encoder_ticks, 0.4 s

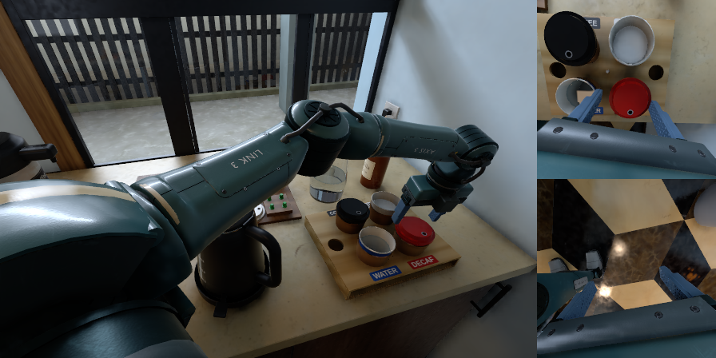R joints 3 37 -87 48 -160 13 -113, 91 -360 488, 0 -1 -100, 2 -100 1, 110. L joints 92 5 -109 43 -86 78 87, 634 106 998, 12 13 -98, 75 -66 0, 81. Torso joints 478. Base. Head 44 37. Camera 92 60 1421, 58 56 -60, 69 -72 0
2083,2465,1055,2598,228,2201,763,110,3091,2106,813,2538,1074,2937,3040,81,478,0,0,2048,2548,2465

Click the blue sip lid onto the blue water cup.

2083,2464,1054,2597,229,2200,763,110,3163,2331,815,2832,1064,2932,3002,79,478,0,0,2048,2548,2465
